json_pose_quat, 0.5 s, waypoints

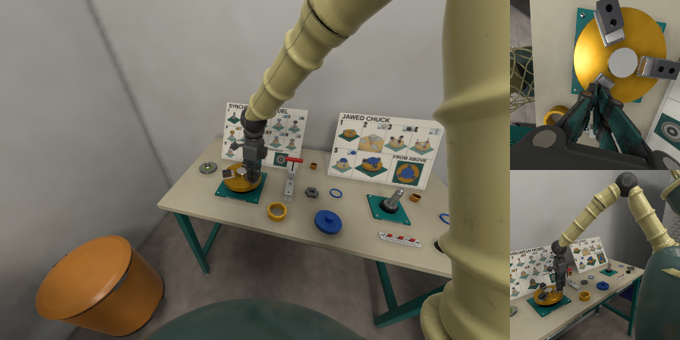R 659 26 113, 0 1 -100, 93 -36 0, 6. Base. Camera 136 3 567, 77 3 -64, 3 -100 0
{"arm": {"position": [0.659, 0.026, 0.113], "rotation": [0.004, -0.824, -0.567, -0.002], "gripper": 0.006}, "base": [0.000, 0.000, 0.000]}

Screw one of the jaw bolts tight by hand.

{"arm": {"position": [0.659, 0.026, 0.114], "rotation": [0.000, -0.877, -0.481, -0.003], "gripper": 0.026}}
